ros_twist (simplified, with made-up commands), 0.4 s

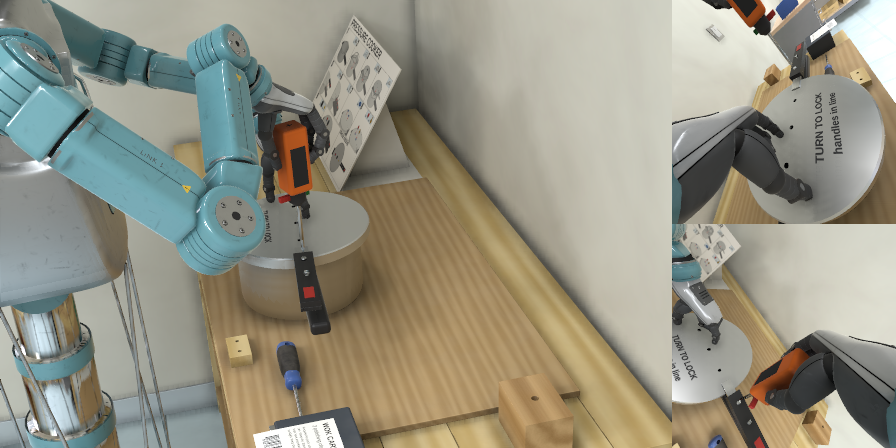R 411 -71 340, 0 1 -100, 98 18 0, 36, tips 15 22 124, 22 72 126, 4 73 125. L 448 133 159, 0 0 -100, -39 92 0, 56, tips 15 1 124, 15 -96 125, 7 -44 73. Base. Camera 34 -1503 994, 26 85 -46, 94 -33 -7

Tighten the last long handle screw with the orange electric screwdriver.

right_twist: {linear: {x: -0.008, y: -0.037, z: 0.004}, angular: {x: 0.00, y: 0.00, z: -0.07}}
right_gripper: {position: 0.020}
right_thumb: {thumb_x: 0.000, thumb_y: 0.000, thumb_z: 0.000}
right_index: {index_x: 0.000, index_y: 0.000, index_z: 0.000}
right_middle: {middle_x: 0.000, middle_y: 0.000, middle_z: 0.000}
left_twist: {linear: {x: 0.000, y: 0.000, z: -0.006}, angular: {x: 0.00, y: 0.00, z: 0.00}}
left_gripper: {position: 0.055}
left_thumb: {thumb_x: 0.000, thumb_y: 0.000, thumb_z: 0.000}
left_index: {index_x: 0.000, index_y: 0.000, index_z: 0.000}
left_middle: {middle_x: 0.000, middle_y: 0.000, middle_z: 0.000}
cmd_vel: {linear: {x: 0.000, y: 0.000}, angular: {z: 0.000}}
